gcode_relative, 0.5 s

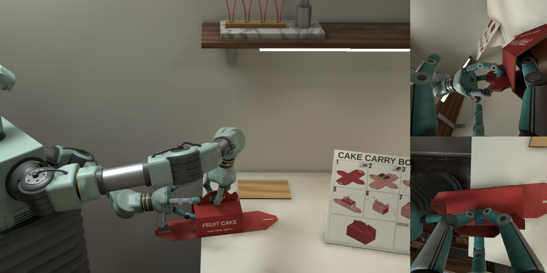R 576 -322 101, -7 18 -98, 32 -93 -19, 0, tips 0 -9 146, 5 -1 144, -7 6 146. L 509 -312 136, 69 -71 13, 10 -9 -99, 142, tips 0 83 146, 71 -41 146, -72 -41 146. Base. Camera -426 -1299 1102, 61 63 -48, 71 -70 0

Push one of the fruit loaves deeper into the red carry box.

T1 G91 G1 X0.0 Y0.0 Z0.0 A0.0 B0.0 C0.0 S35.6
T1 M100 (thumb) 0.0 3.0 -3.0
T1 M100 (index) -3.0 -2.0 -5.0
T1 M100 (middle) 3.1 -2.0 -5.0
T2 G91 G1 X20.4 Y26.9 Z0.8 A-0.1 B-5.0 C6.3 S141.9
T2 M100 (thumb) 0.0 -1.7 -0.5
